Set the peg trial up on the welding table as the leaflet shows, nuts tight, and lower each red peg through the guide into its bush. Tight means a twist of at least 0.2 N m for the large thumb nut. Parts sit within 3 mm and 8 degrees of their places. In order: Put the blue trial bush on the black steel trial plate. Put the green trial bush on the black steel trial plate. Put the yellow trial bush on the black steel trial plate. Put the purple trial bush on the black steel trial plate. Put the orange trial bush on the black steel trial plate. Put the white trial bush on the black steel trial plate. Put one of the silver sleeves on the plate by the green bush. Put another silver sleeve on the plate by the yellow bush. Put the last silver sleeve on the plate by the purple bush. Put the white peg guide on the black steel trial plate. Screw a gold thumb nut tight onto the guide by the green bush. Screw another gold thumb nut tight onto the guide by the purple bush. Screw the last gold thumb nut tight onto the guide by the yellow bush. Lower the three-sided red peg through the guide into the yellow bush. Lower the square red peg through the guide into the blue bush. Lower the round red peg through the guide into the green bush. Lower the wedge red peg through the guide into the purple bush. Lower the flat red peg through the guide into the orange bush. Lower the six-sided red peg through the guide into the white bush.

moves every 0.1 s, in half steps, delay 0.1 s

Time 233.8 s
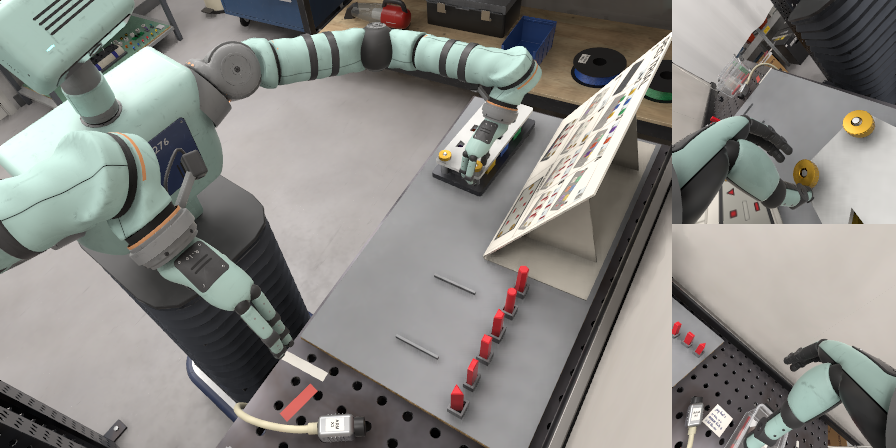C551 R454616313500600500576500435081t513490603i518589604m503589605e365583307 L534696428500600500563499578040t512491605i518439605m503438605e490652483

L485496483498472501500t500490499
L482494491500470500500t503490499
L481494498500470500500t505491500
L483496506499472498500t507494500
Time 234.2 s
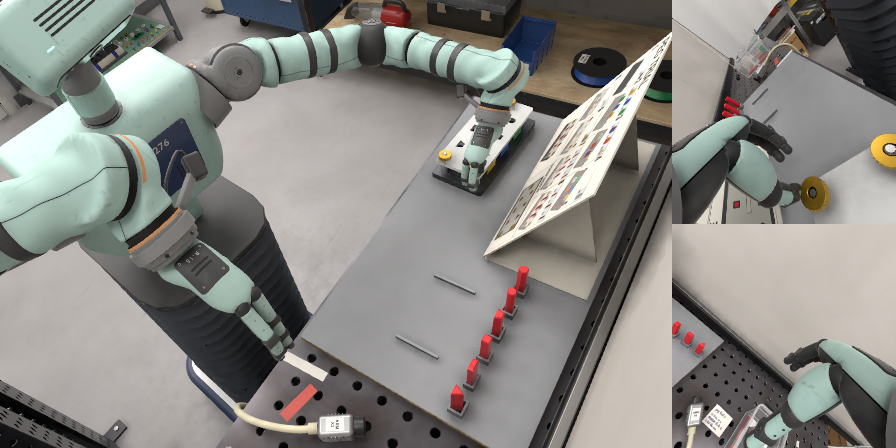C551 R454616313500600500576500435081t513490603i518589604m503589605e364583307 L532696425500600501544500590031t506481603i518438605m503438605e488652488

L488498511499472498500t508499501
L494498514498470501500t506502501
L500498518498470501500t504505501
L507498519500472500500t502507501
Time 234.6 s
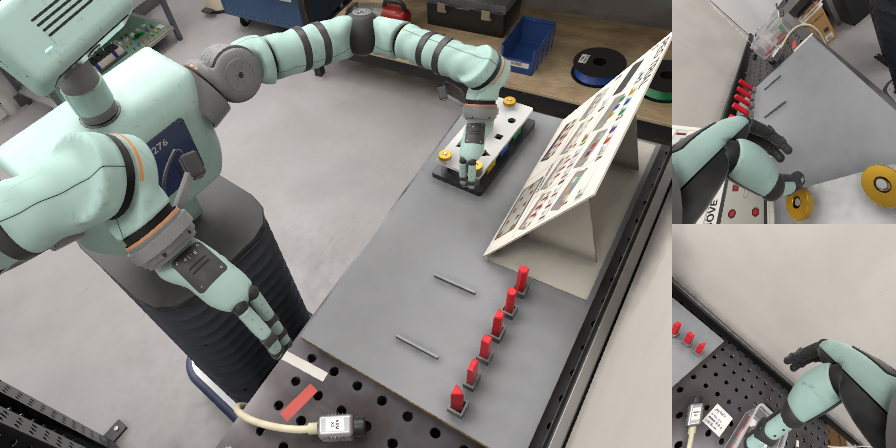C551 R454616313500600500576500435081t513490603i518589604m503589605e365583307 L530695427500600500523500597025t515475603i518438605m503438605e484650496

L512498519500472500500t500509502
L518498513500472500500t497511502
L522500509500472500500t494512502
L525500505500472500500t492510501
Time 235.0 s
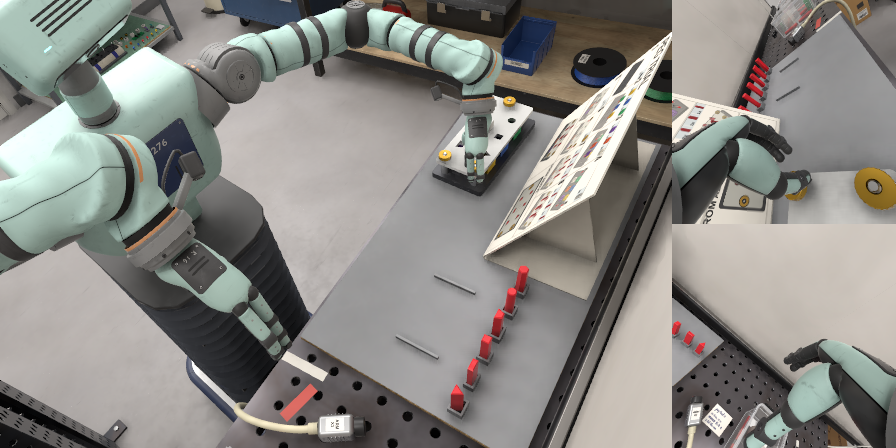C551 R454616313500600500576500435081t513490603i518589604m503589605e365583307 L533695430500600500502500600030t521481604i518438605m503438605e481648500

L526498498499472498500t491506500
L521498489499470498500t490500499
L515496486500472500500t492496499
L507494483500472500500t495494499
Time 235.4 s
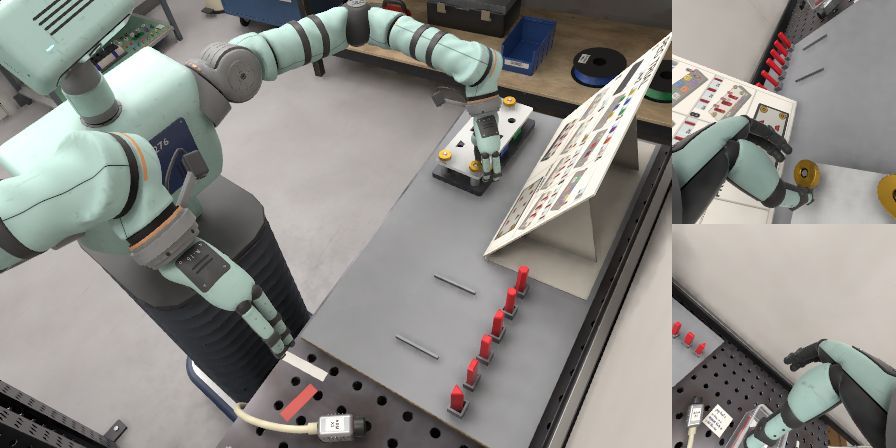C551 R455616313500600500576500435081t513490603i518589604m503589605e365583307 L539696430500600500480500598041t511492605i518438605m503438605e481647500

L500494482499472498500t499493500
L493496486499472498500t502493500
L487496488500472500500t505493500
L485496492500472500500t508494500
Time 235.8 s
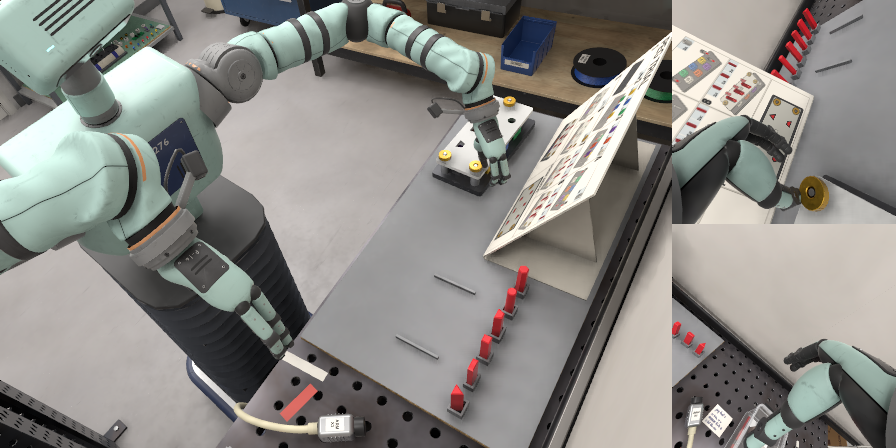C551 R454616313500600500576500435081t513490603i518589604m503589605e365583307 L540696426500600500460500591035t503485604i518438605m503438605e482645501

L481496498500470500500t511496501
L478496505500470500500t512500501
L480498513500472500500t511505502
L486500521500472500500t508508502
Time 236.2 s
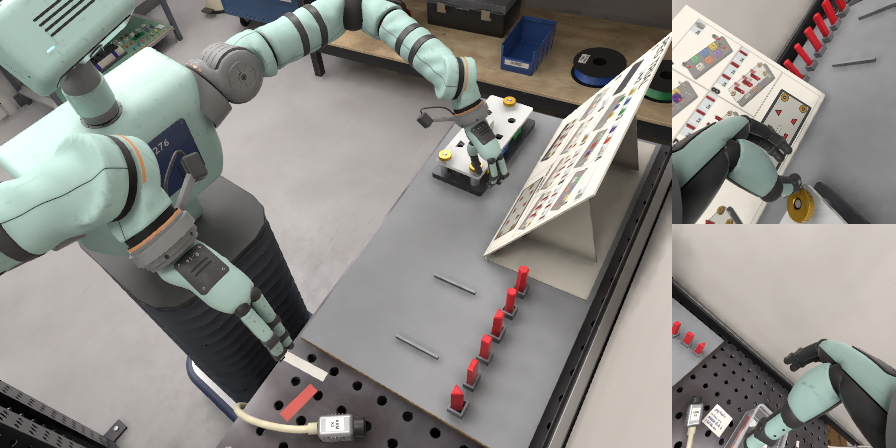C551 R454616312500600500576500435081t513490603i518589604m503589605e364583307 L537695426500600500441500581024t512475603i518438605m503438605e480639503

L495498525500472500500t505510502
L502498526500472500500t501509501
L507498523500472500500t498506500
L512498519502472499500t497504500
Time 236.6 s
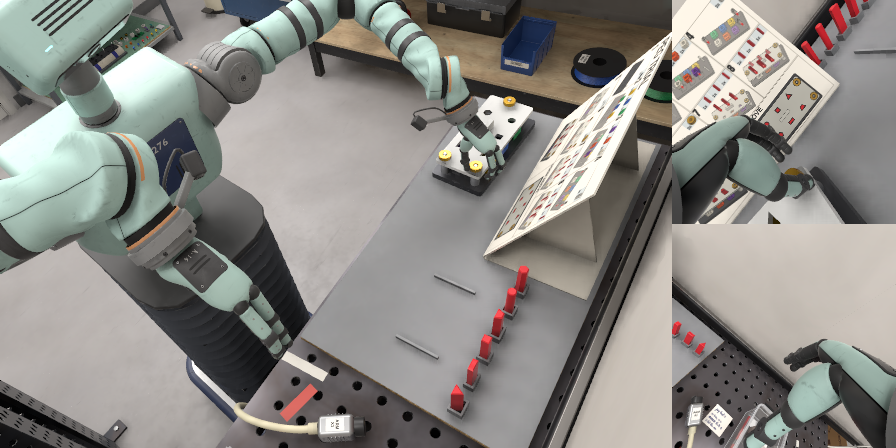C551 R454616313500600500576500435081t513490603i518589604m503589605e365583307 L536696431500600499425500566034t520485605i518438605m503438605e478634505

L516496514502472499500t496501500
L519496511500472500500t494499500
L521496505500472500500t494495500
L520498499502472499500t493490500
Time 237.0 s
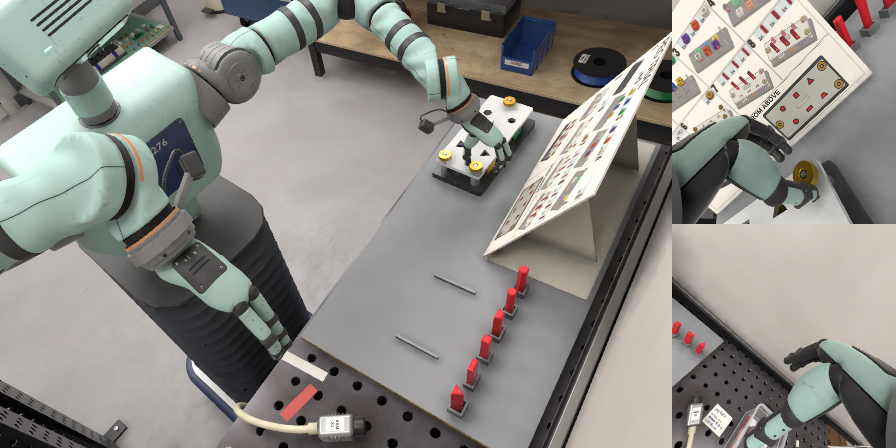C551 R454616313500600500576500435081t513490603i518589604m503589605e365583307 L540696434499600500412500548044t518494605i518438605m503438605e479634505

L516498492501472497500t494486499
L511496486499472498500t498484499
L503496483500472500500t503485499
L494496483500472500500t506489499
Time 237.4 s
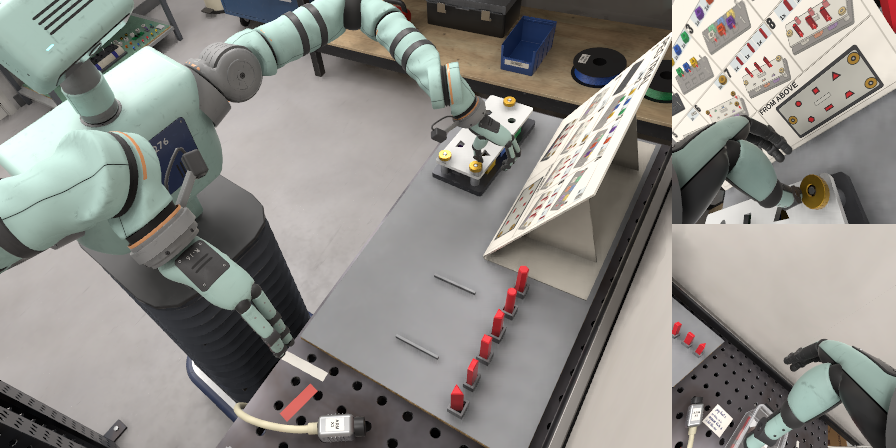C551 R455616313500600500576500435081t513490603i518589604m503589605e365583307 L544696433500600500404500528034t505484604i518438605m503438605e481639502

L486496485499472498500t509494500
L480496492500472500500t508500501
L479496497500472500500t506504501
L478498505500472500500t504507501
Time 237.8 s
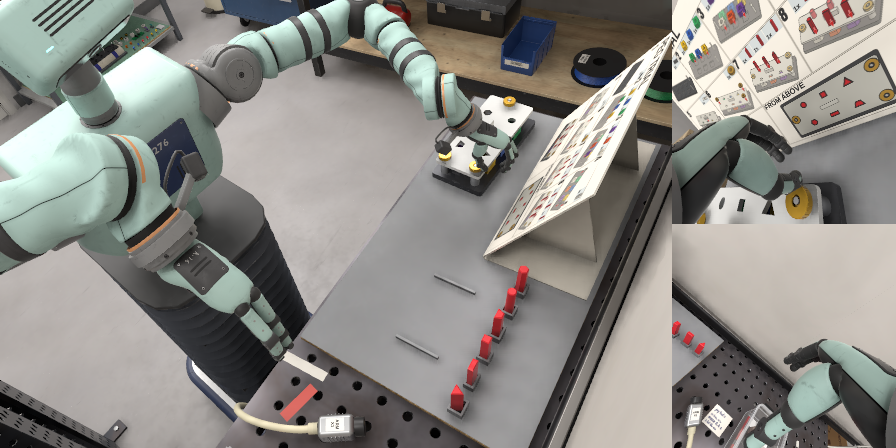C551 R454616313500600500576500435081t513490603i518589604m503589605e365583307 L542696430500600500400500506023t514473603i518438605m503438605e483642499

L479498511500472500500t501510502
L480498517503472501500t498513502
L481500521503474501500t495514502
L477500512500484500500t493512501
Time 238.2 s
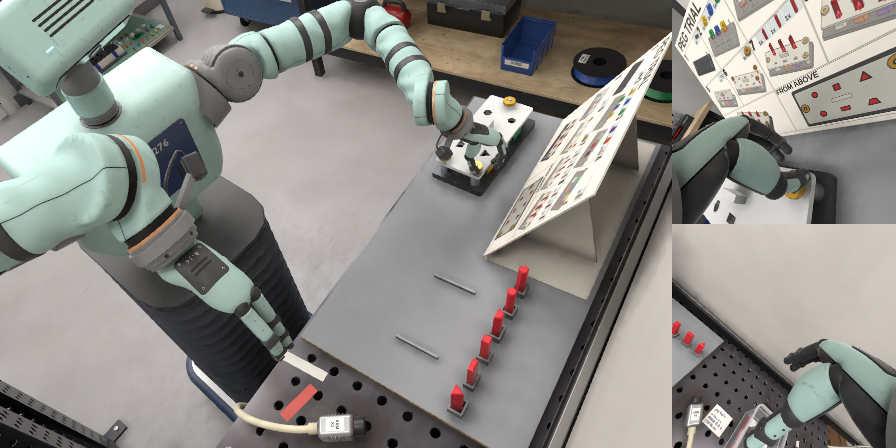C551 R454616313500600500576500435081t513490603i518589604m503589605e365583307 L538696433500600500401500484029t521479604i518438605m503438605e484642498

L477498503t492508501
L484498499t495501500
Lt498497500
Lt500495499
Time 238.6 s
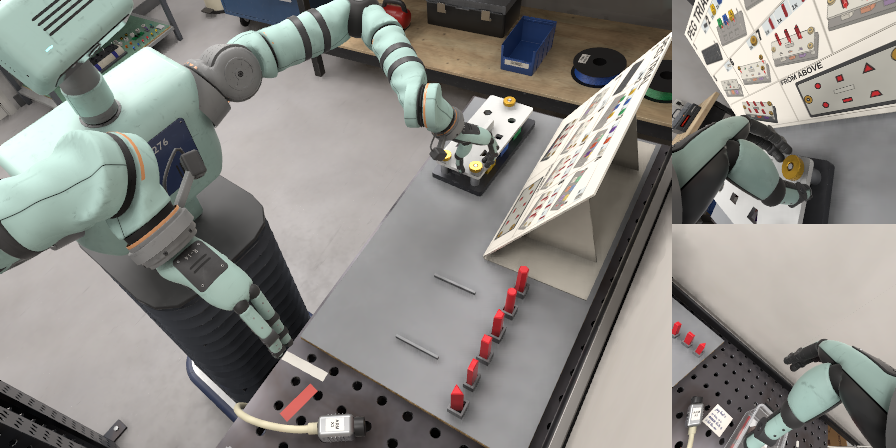C551 R454616313500600500576500435081t513490603i518589604m503589605e365583307 L535696434501600499402500480038t512488605i518438605m503438605e484641498

Lt500496500
L498496501
L506496504t500499500
L515496508
